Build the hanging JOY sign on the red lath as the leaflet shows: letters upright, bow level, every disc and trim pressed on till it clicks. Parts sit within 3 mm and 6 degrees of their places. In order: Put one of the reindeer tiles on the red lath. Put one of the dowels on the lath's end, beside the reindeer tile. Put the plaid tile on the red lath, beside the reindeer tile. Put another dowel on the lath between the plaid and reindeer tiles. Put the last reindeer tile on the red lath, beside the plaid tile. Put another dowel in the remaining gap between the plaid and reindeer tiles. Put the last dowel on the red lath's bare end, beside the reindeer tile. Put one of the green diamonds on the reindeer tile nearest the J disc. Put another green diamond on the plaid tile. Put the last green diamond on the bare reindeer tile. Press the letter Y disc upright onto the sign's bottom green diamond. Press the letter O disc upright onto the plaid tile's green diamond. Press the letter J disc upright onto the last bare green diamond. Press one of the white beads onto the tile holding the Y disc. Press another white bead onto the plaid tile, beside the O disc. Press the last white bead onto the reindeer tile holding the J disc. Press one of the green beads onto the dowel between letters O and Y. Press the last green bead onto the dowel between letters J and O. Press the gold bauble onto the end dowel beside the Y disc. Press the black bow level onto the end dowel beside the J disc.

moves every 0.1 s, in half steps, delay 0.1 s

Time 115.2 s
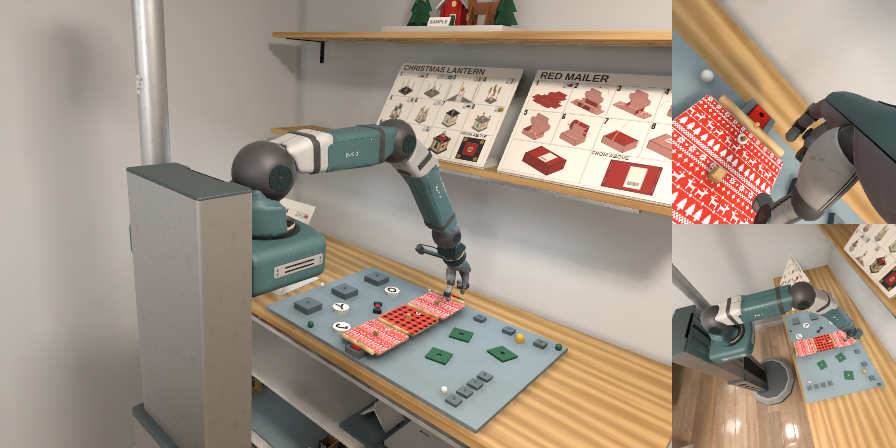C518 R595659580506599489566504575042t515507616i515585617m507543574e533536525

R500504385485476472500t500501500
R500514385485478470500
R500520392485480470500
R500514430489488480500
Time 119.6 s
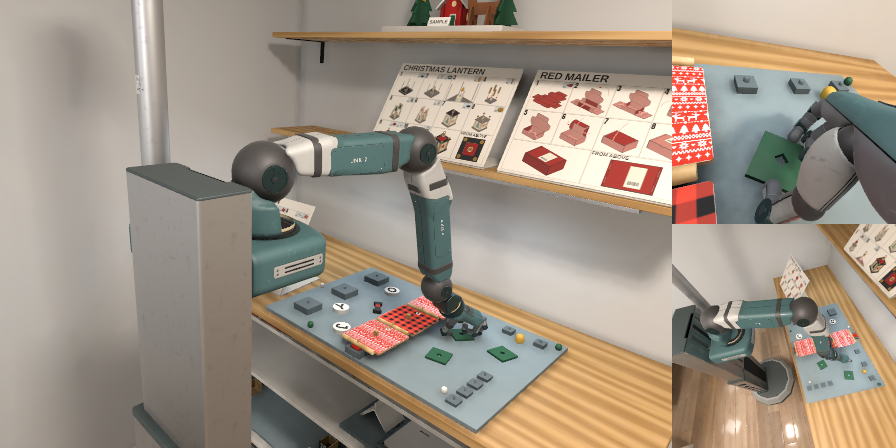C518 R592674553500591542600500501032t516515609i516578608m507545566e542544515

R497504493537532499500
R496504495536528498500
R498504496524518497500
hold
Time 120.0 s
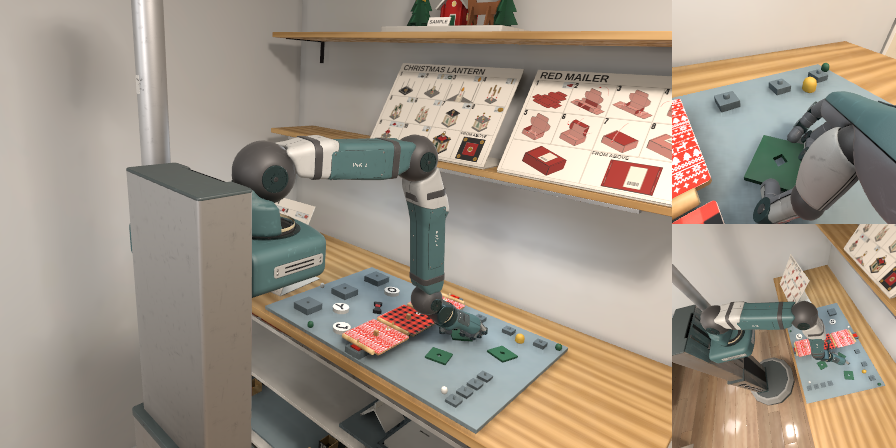C518 R592674553510579560599500483032t517515609i516578608m507545566e542548515

hold
R500504497521512495500t499502500
R498506496537520492500
R498504496531516495500
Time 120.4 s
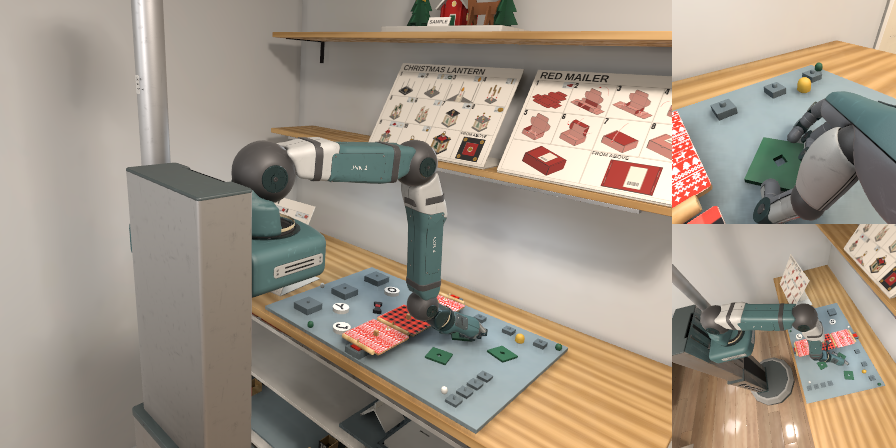C518 R593674553518570569597500476032t517515609i516578608m506545566e542553514

R500500497514508498500
R498492499
R497480498
R490458498500500500500
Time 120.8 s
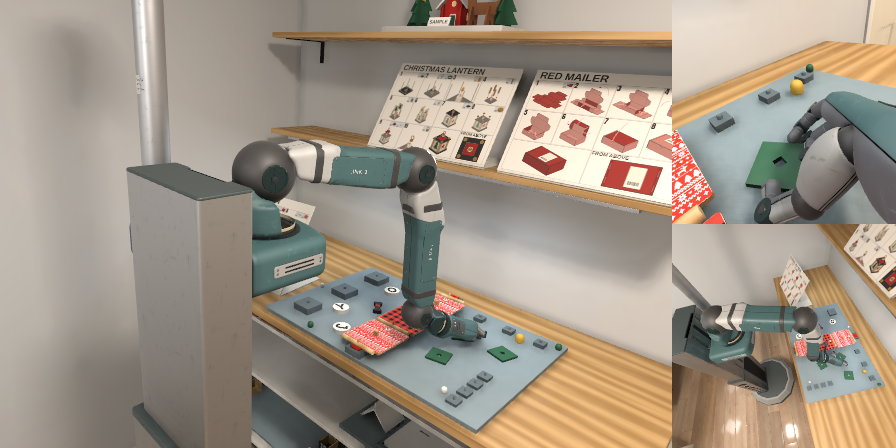C518 R592672553521565573596500473031t516515609i516578609m507545566e542552514

R473444493500498500500
R437444485500496500500t499502499
R404456477500494500500
R385470473500492500500
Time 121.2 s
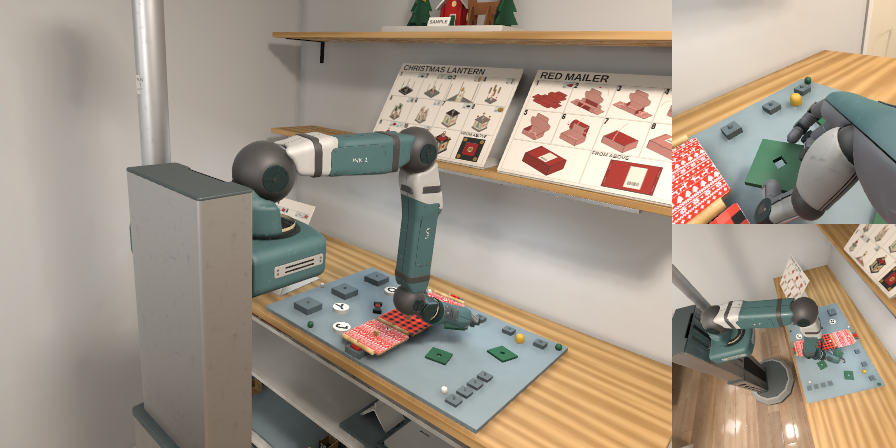C518 R581661550519566573597500475031t515515609i516578609m507545566e541541516

R379480471500492500500
R376488472502490501500
R376492472502490501500
R375498473500488500500
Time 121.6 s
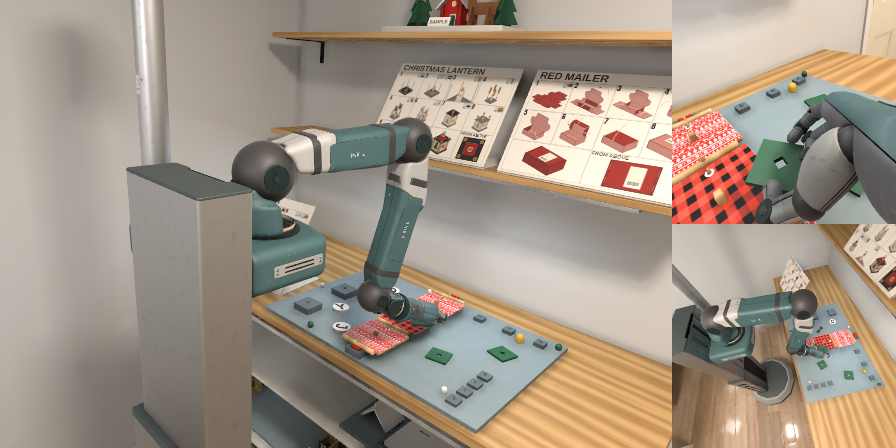C518 R556658543514566574598500481031t515515609i516578609m507545566e538540520

R377506473500486500500
R396518478500488500500
R419528483502490501500
R454524492
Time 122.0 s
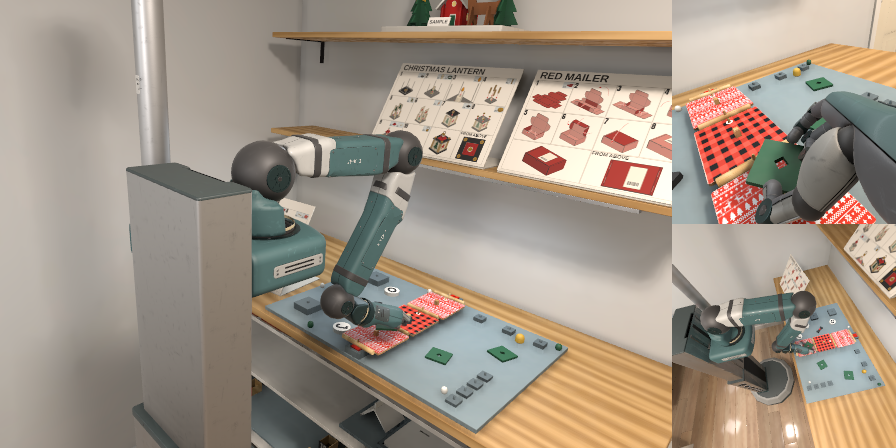C518 R535660538508566574599500489031t515515609i516577609m507545566e535550526

R482510497
hold
hold
hold
hold
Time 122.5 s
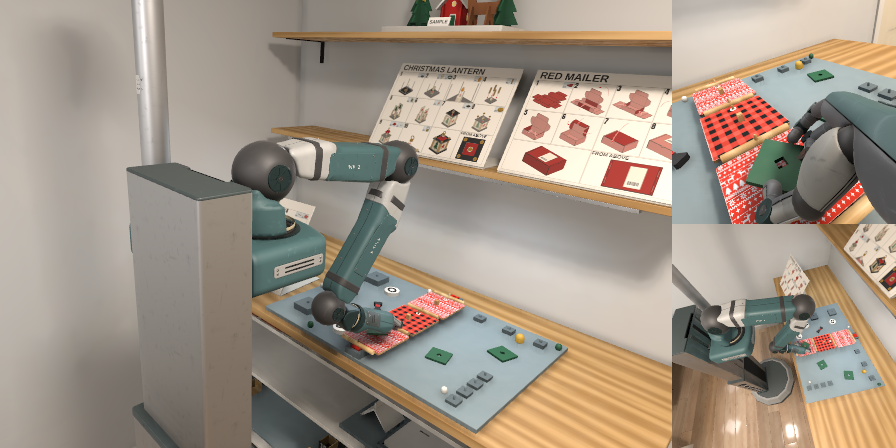C518 R533662537508566575599500489031t515515609i516577609m507545566e534552526

R499502502
hold
R499500502
hold
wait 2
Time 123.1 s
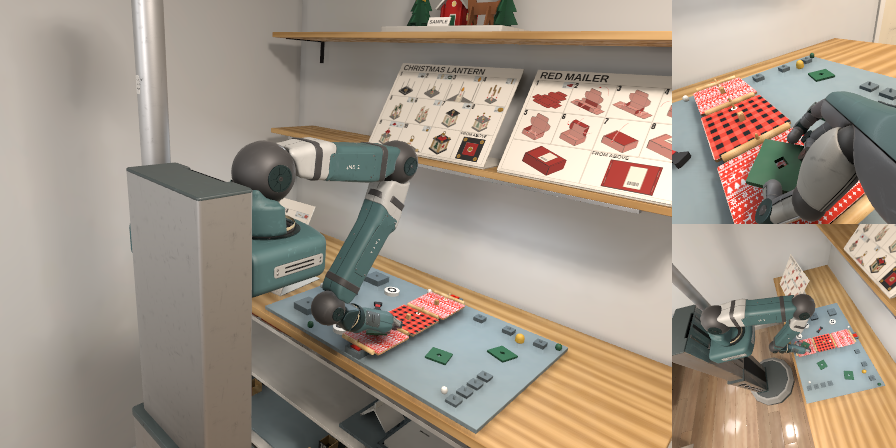C518 R532662538507566575599501490031t515515609i516577609m507545566e534553527

R503498502491496503500
R502496504484494506500
R502496504487494505500
hold
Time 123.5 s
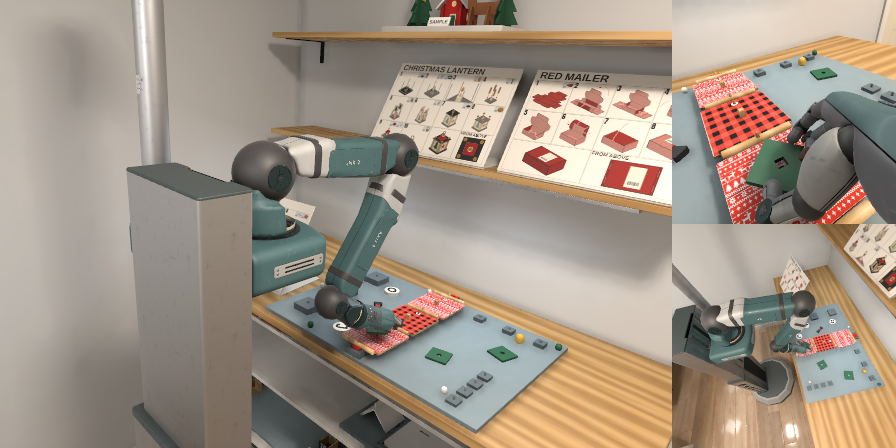C518 R533662538503571570600503493031t515515609i516577609m507545566e534547527

R500504500
R500508500
R500510500
R501510498
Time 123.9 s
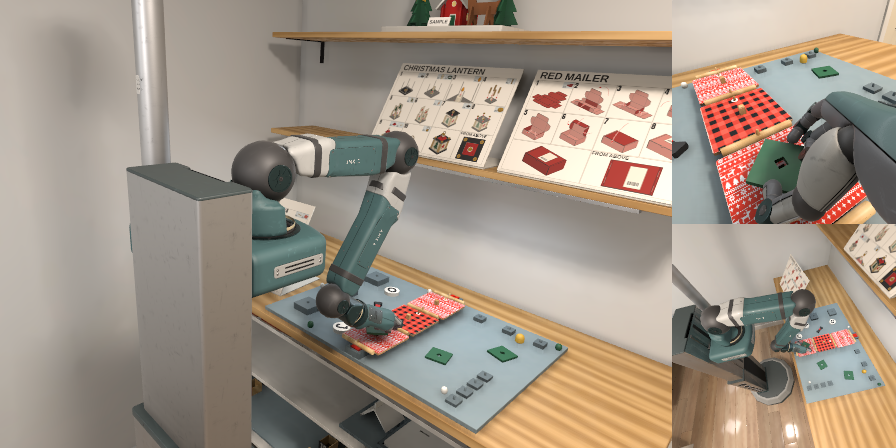C518 R533663538503572570600503493031t515515609i516577609m507545566e533548527

R501510498
R500512500
R500512500
R500510500
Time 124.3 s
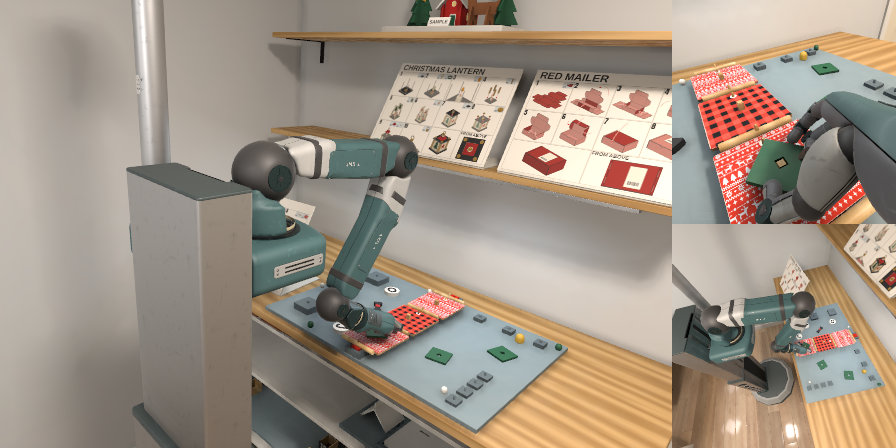C518 R533665538503572570600503493031t515515609i516577609m507545566e534550527

hold
hold
hold
R500496500t500501500i500499499
R500492500t499500500i500499500
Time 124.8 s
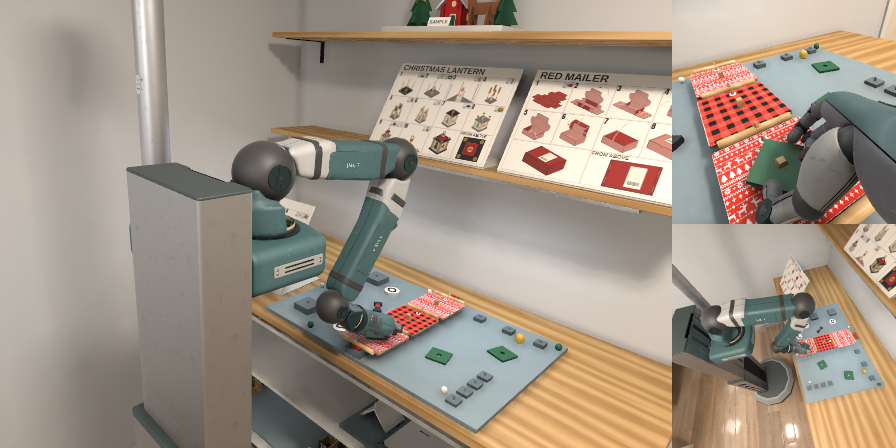C518 R533666538503572570600503493031t515515609i516577609m507545566e534551527

Rt500498502i500502504
Rt499496507i499505508
Rt500496506i499506508m500500502
Rm500499505
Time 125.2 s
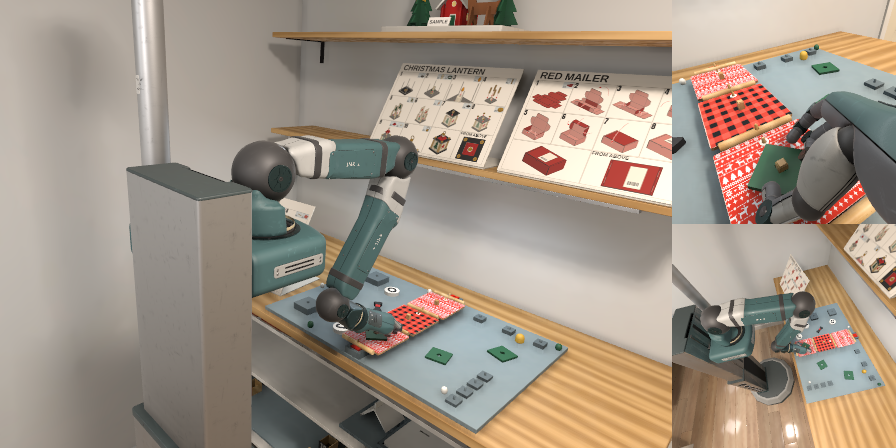C518 R533665538503572570600503493036t514512613i515581615m507545566e534550527

Rt501498502m500499505
Ri500501500m500499505
R501496498t500499500i500500499
R501476498497500500500m500500502
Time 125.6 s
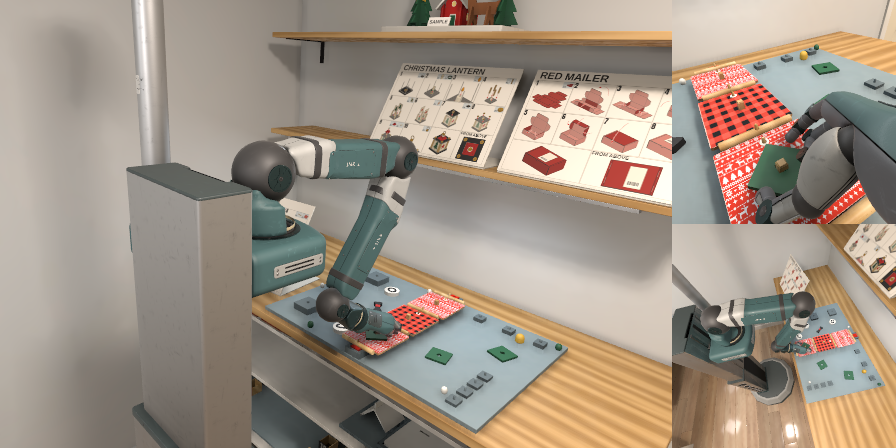C518 R533665538503572570600503493039t515509616i515584617m507543572e534550527

R506456499492498501500m500500501
R518458498473488501500
R535472495456478501500m500500501
R548484490446470497500
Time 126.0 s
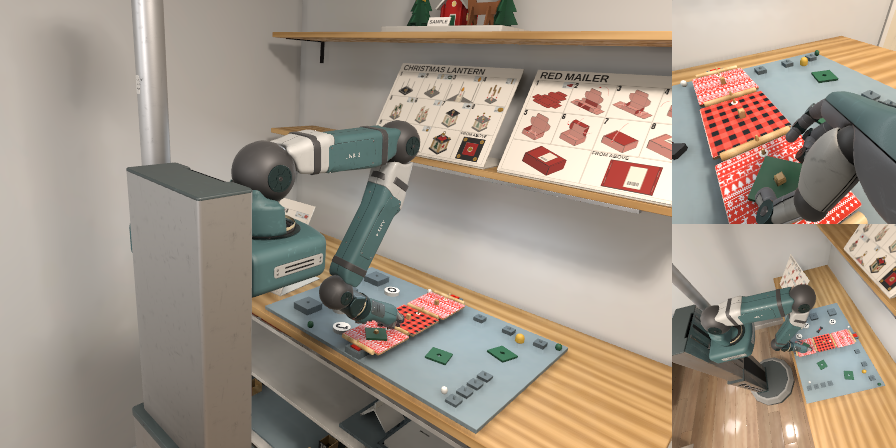C518 R535658537499580560600503498039t515509616i515584616m507543574e534533524

R555488487447464495500
R561492486450460492500
R562494485452456488500
R564496481454454485500
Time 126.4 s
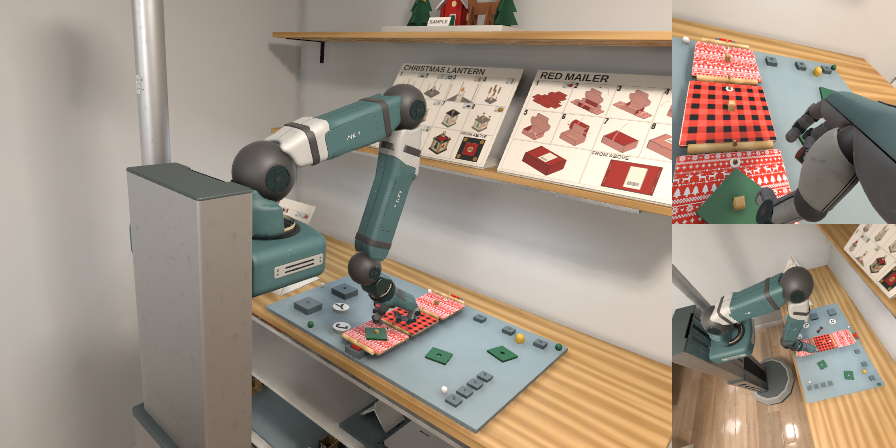C518 R546657534492596526597501523039t515509616i515584616m506543574e534518516

R565498480458452483500
R564502481460452480500
R563504480464452478500
R558508480466452472500
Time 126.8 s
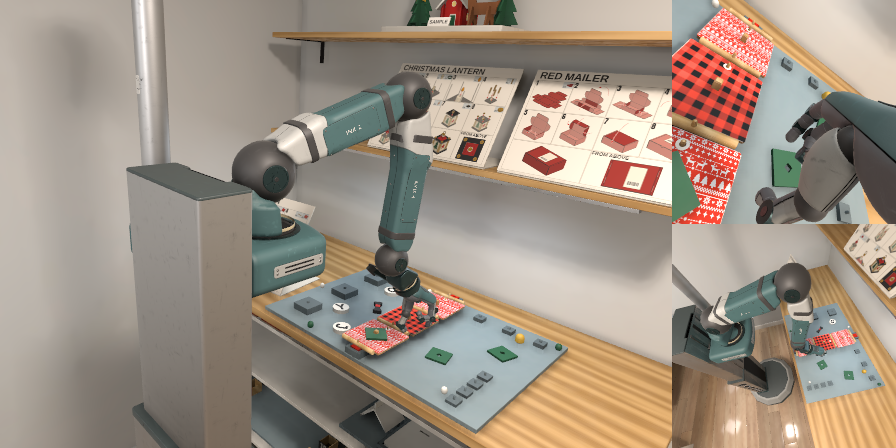C518 R560657529501600496584501555039t515509616i515584616m506543574e536516511

R557512478469452468500
R551522479471454465500
R547526482472460466500
R528520488482476477500
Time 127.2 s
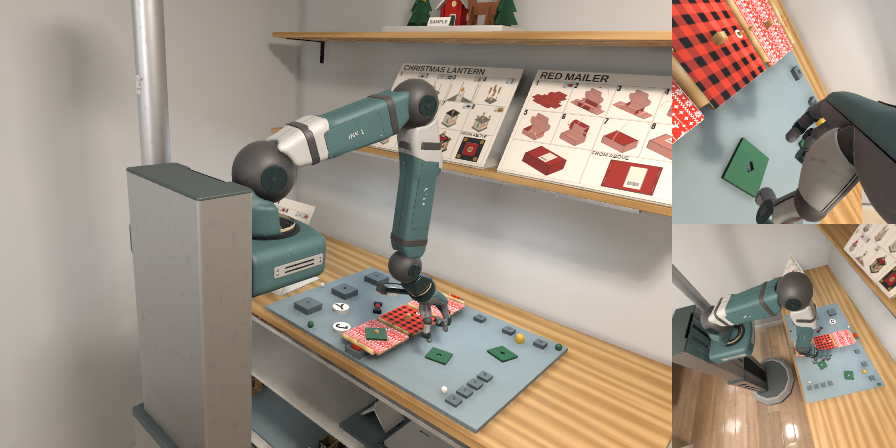C518 R572660524528594478562500579039t515509616i515584616m506543574e540523509

R511508495492490490500
hold
hold
R488522506500498500500
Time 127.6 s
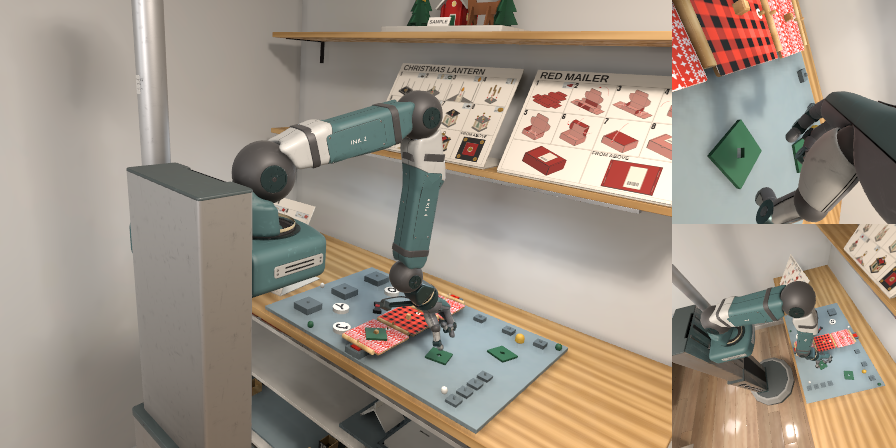C518 R575662523537590476555500583039t515509616i515584616m506543574e540525509

R479544512500496500500
R482546512500496500500
R491534506
R497526500
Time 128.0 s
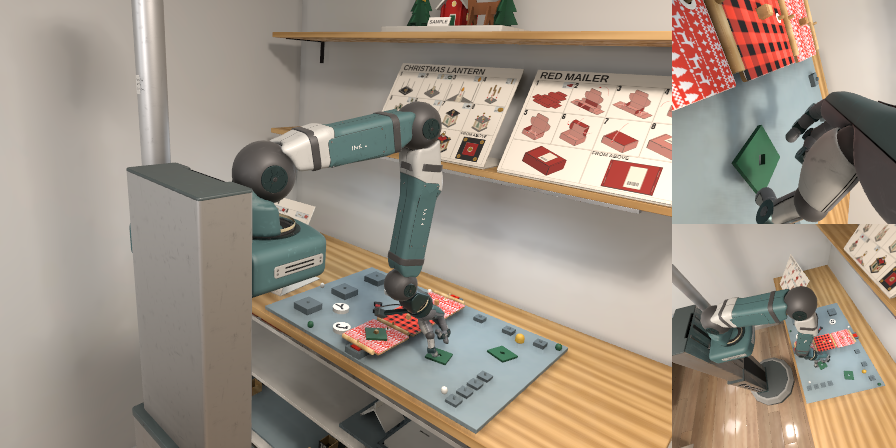C518 R572669525537590477553500585039t515509616i515584616m506543574e541533512

R498524499
R502516501
R499506502
Rt501500500
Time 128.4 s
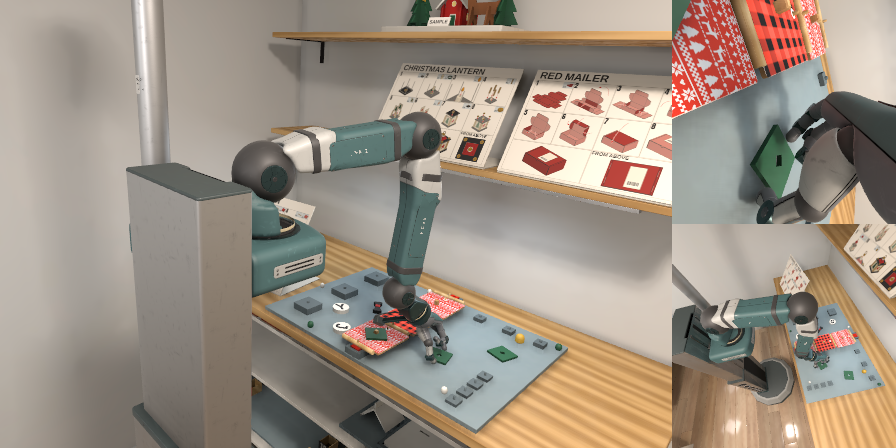C518 R572673525537590477553500585039t514509615i514584616m506543574e542535512

Ri501500500
Rt501503497i501495493
R502510501t501505493
R504512501t502505493i501496493
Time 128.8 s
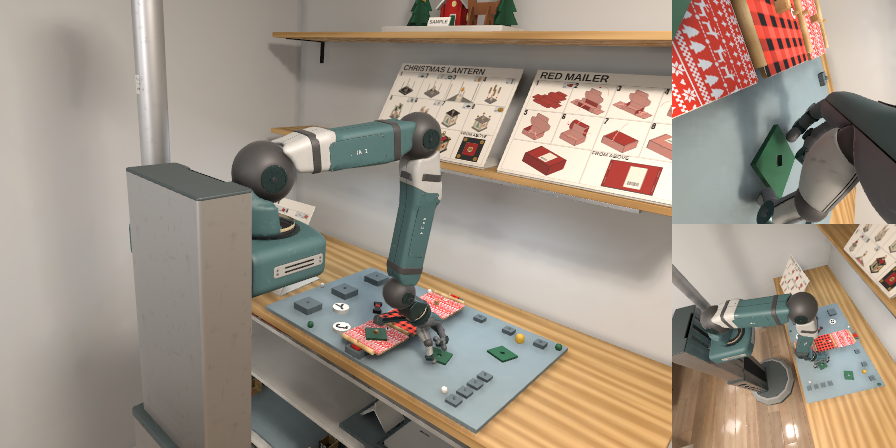C518 R572673525537590477553500585036t514511613i515581612m506543574e542536512

R504508501t502505495i501496497
Rt500500501i500500501
Rt500501502i500498501m500500499
Rt500501502i500497500m500500497
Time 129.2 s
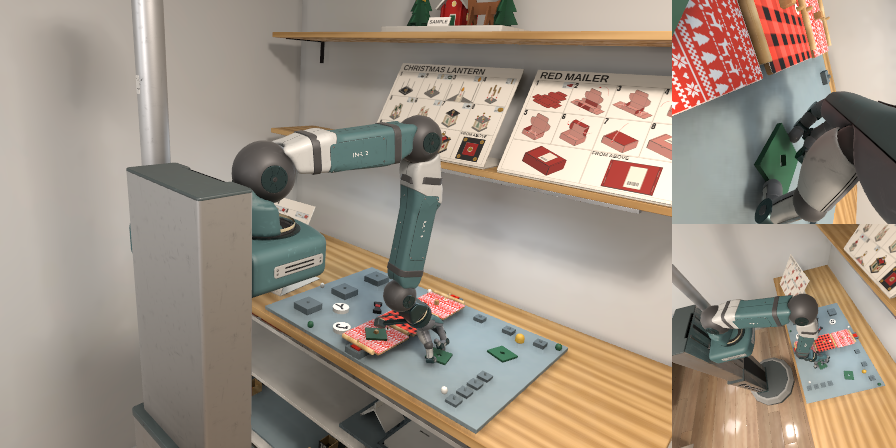C518 R572674525537590477553500585032t515514609i516579609m506543574e542537512

Rt500502500i500496498
R500504500502502501500m500500497
R503504500508512510500i500498499m500500497
R503506500513524519500m500500497
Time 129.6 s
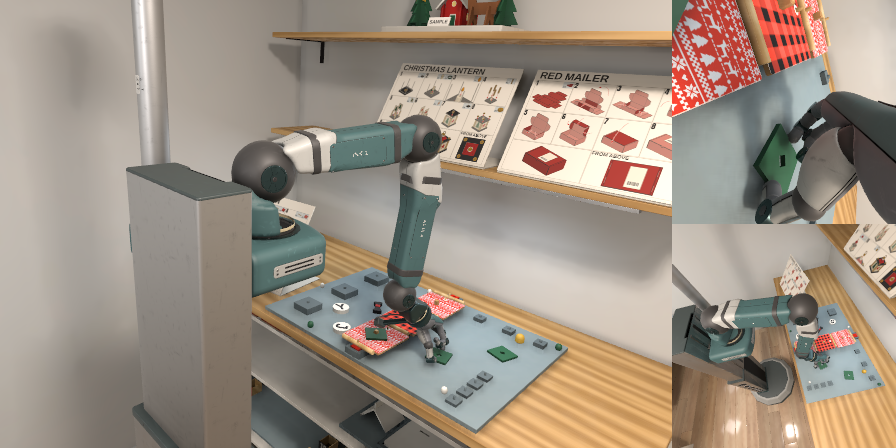C518 R572674525536590477554500584031t514514609i516578608m507543571e542536512

R503506500518532523500m500500497
R503506500520534521500
R504506498521536519500t504503501m500501498
R502506497521538519500
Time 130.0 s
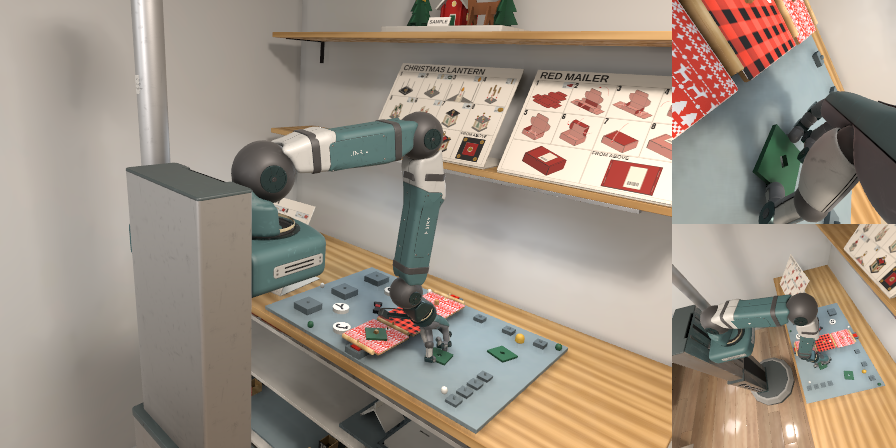C518 R572675525518597483571500570031t512515608i516578608m507543567e543535510

R502506497522538518500
R501506496523538516500
R501506496522538513500
R501506496524538512500
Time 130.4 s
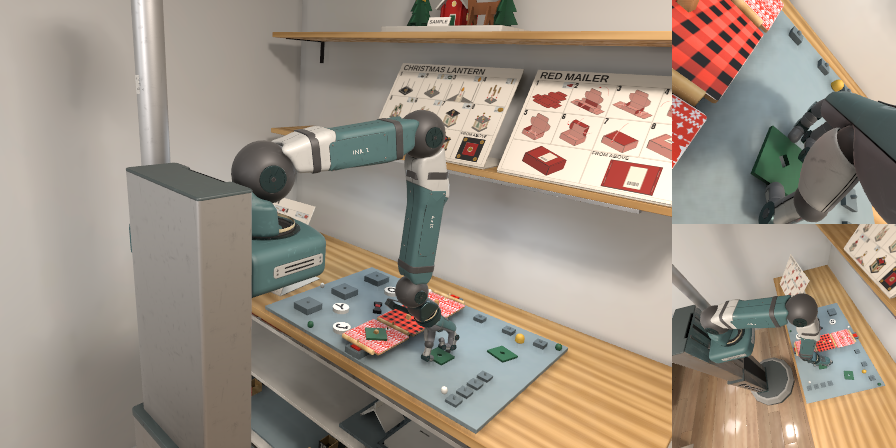C518 R572675525503600495587500549032t512514609i516578608m507544566e543534508

R499506494525538510500
R498506496526538508500t505503501
R498508496527538507500
R499508494528538505500
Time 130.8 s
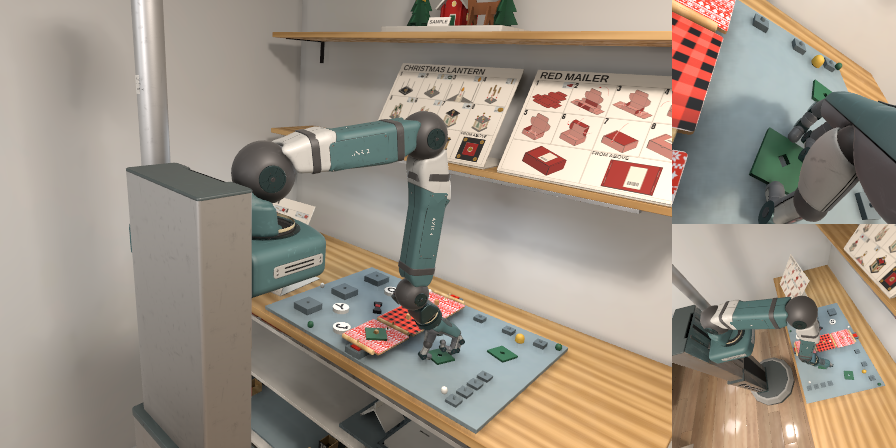C518 R572674525497599513597500525031t513515608i516579608m507544566e544535507

R499508494529538503500
R498508496529536503500
R498508496530534502500
R496506495533534498500
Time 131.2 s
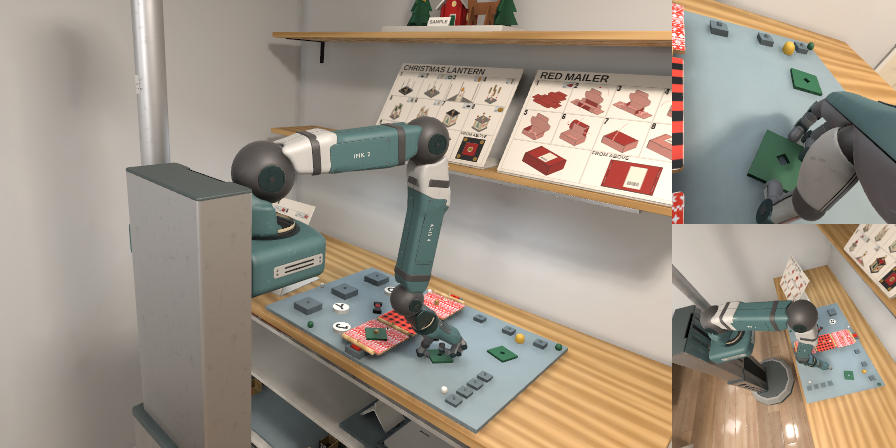C518 R572674526500594533600500499031t515515608i516579608m507544566e545538506

R497506493534532497500
R497506493533530494500
R498504496536528491500
R498504496536526491500
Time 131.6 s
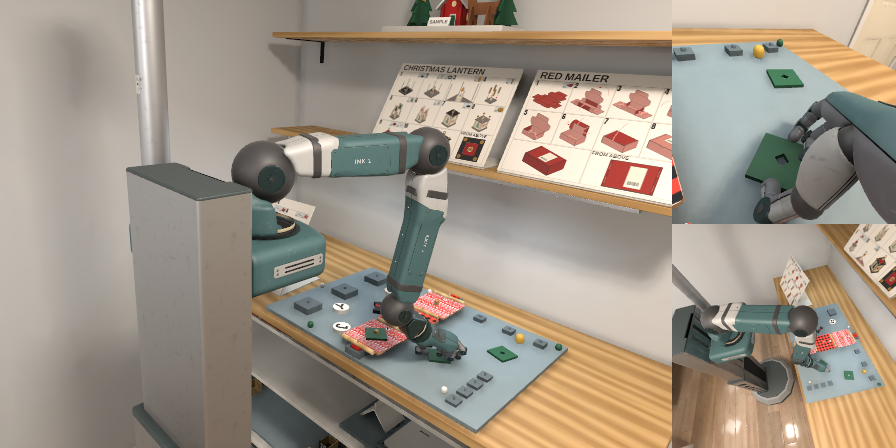C518 R572674526512584553597500478031t517515609i516579608m507544566e546545506

R498504496523518494500t499502499
hold
R500502497503502500500
hold
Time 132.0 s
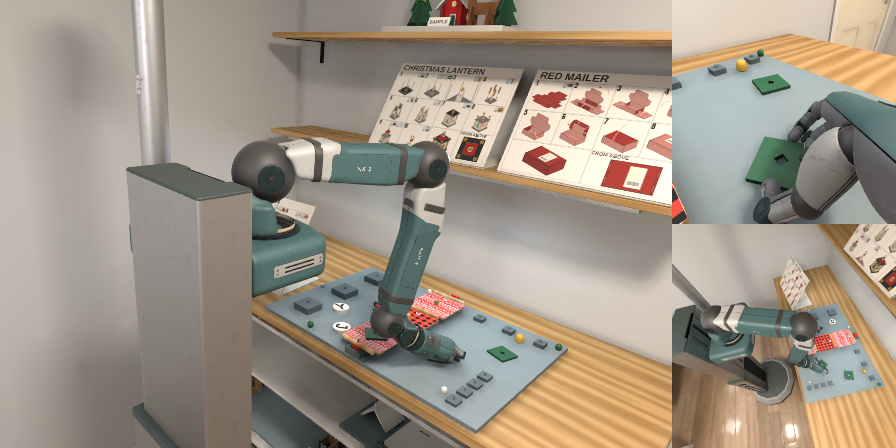C518 R572674526521576562595500468031t517515609i516578608m507544566e547549505

hold
R498504499519510494500
R497506498535518488500
R497504498530514489500
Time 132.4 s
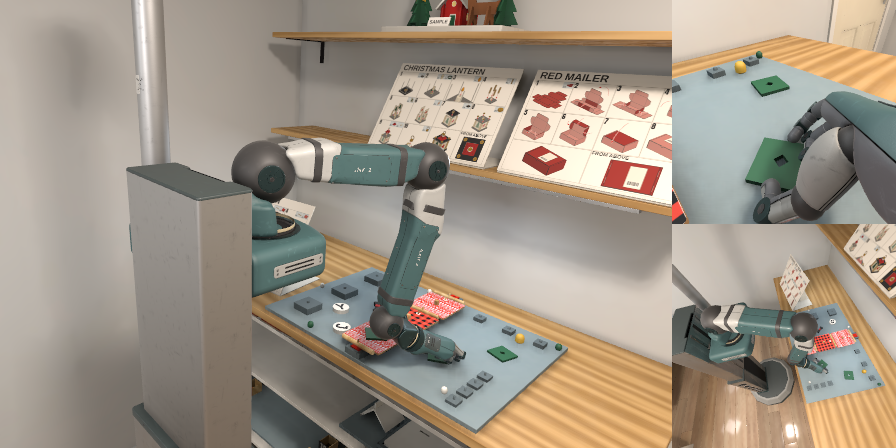C518 R572674526526570567593500464031t517515609i516578608m506544566e546554505

R497502498
R497496500504502501500
R499486502
R499470502
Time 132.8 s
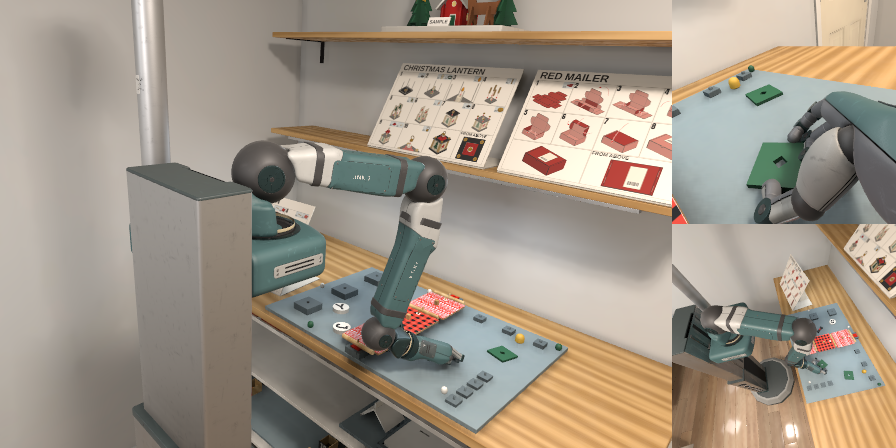C518 R572673526531563571592500460031t516515609i516578608m506544566e546556505

R496456509500498500500
R486444537500490500500
R474442569502482501500
R465456592502476501500
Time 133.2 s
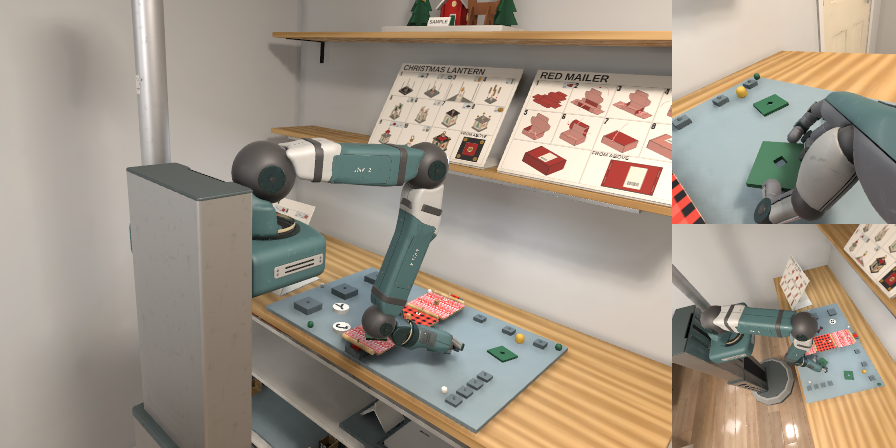C518 R570663530528562573593500464031t516515609i516578608m506544566e544545510

R459472603500474500500
R459486608501472498500
R458496605503474500500
R465514588502478501500t499503499
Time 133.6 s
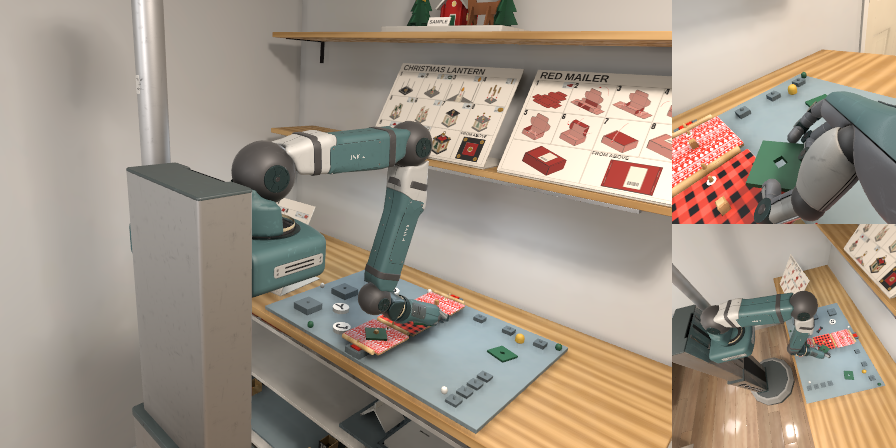C518 R562658551514562577598500481031t516515609i516578608m506544566e536541523

R473526567500484500500
R485522536
hold
hold
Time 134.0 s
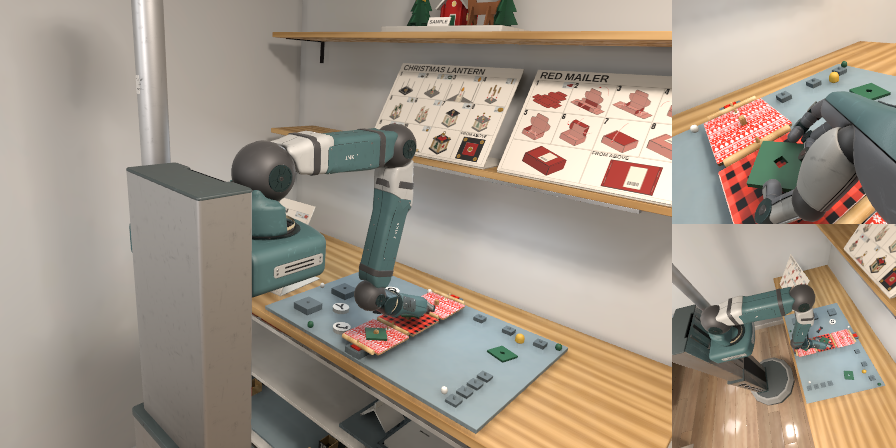C518 R557662562507562578600500491031t515515608i516578608m506544566e532544528

R497500500500500500500
R499500502
hold
R501500498500502503500
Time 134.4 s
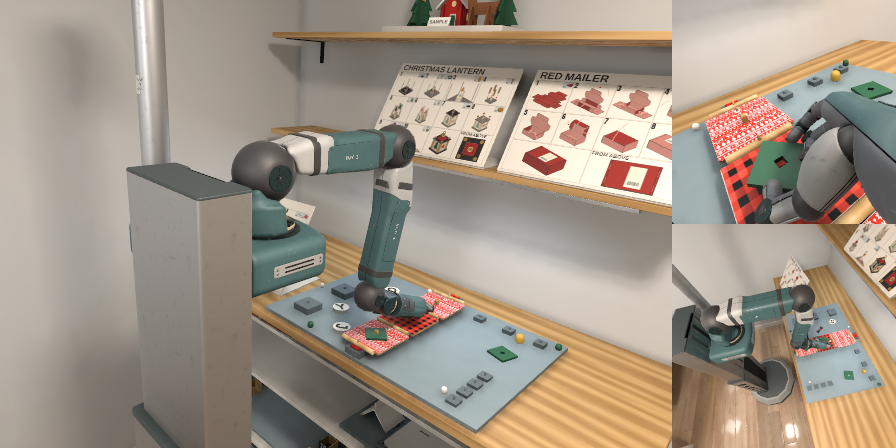C518 R557662563507562578600500491031t515515608i516578608m506544566e532544529

R501500498501502506500
R502500501501502506500
hold
R500502500
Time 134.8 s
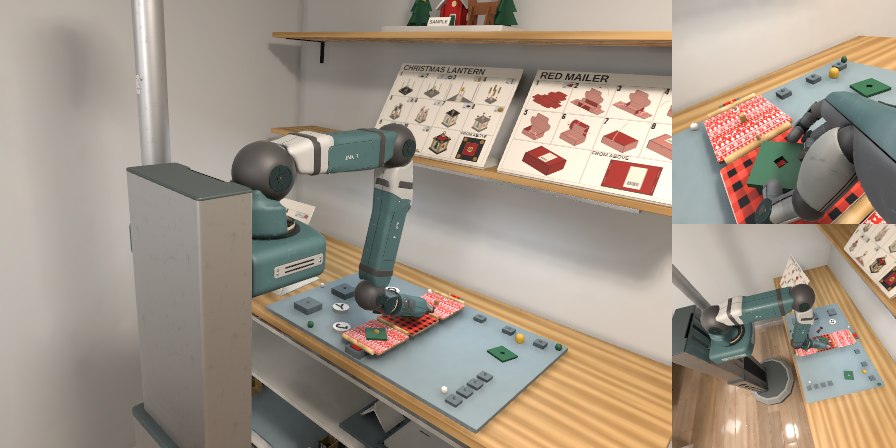C518 R557662563506562579599503489031t515515608i516578608m506544566e532543529

R501506498
R501508498
R500510500
R500512500
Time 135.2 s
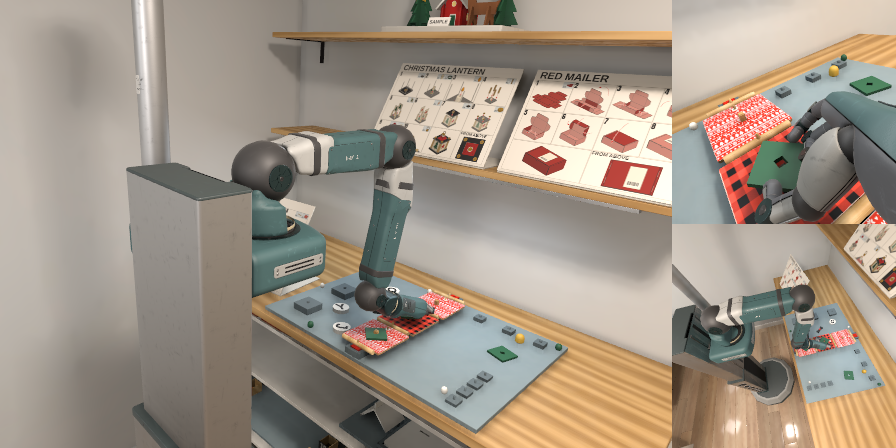C518 R557663563506562579599503489031t515515608i516578608m506544566e532545529

R498512499
R500512500
R500510500
R500508500
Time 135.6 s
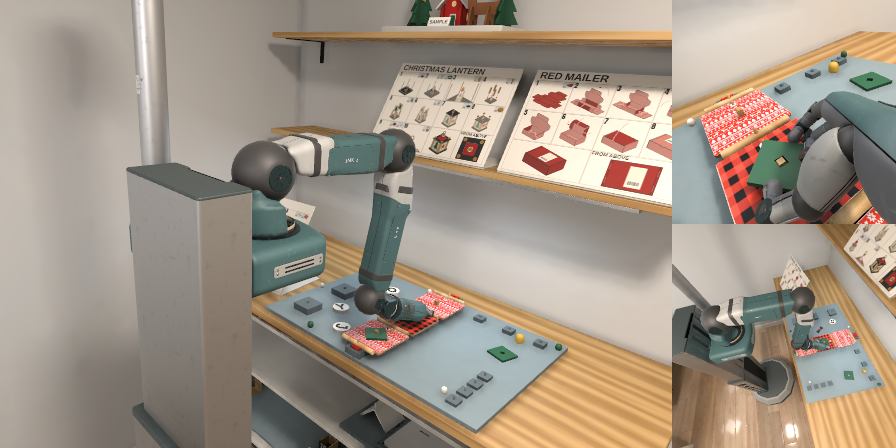C518 R557665563506562579599503489031t515515608i516578608m506544566e532547529

hold
hold
hold
R501496498t499501500i500498500
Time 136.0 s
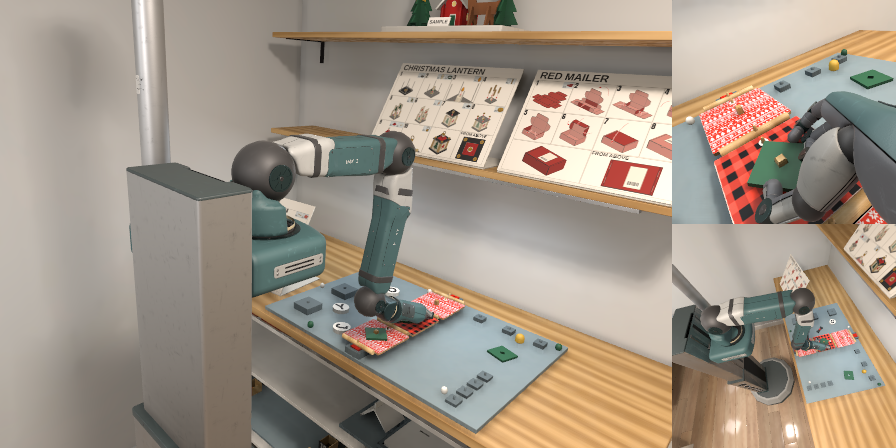C518 R557666563506562579599503489031t515515608i516578608m506544566e532548529

R501492498t500501500i500499500
R500492500t500498503i500502503
Rt500496506i500504507
Rt500495507i500505508m500500502
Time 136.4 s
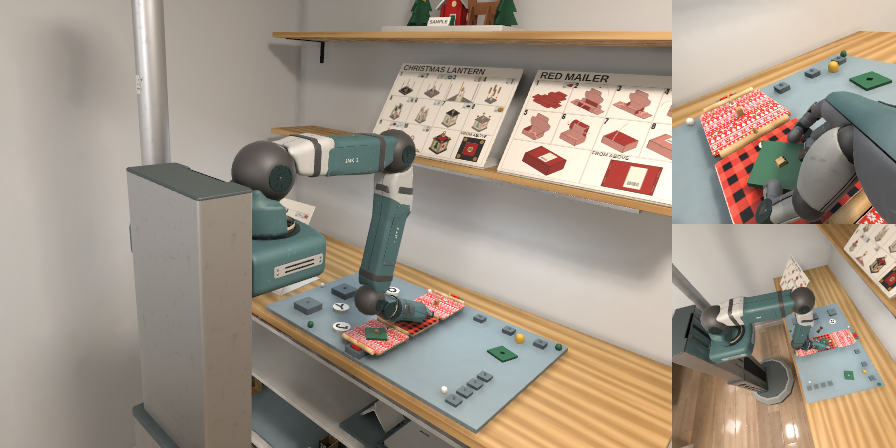C518 R557665563506562578599503489033t515514610i516579610m506544566e532547529

Ri500504505m500499504
Rt500498502m500499505
Rm500500505
R500496500
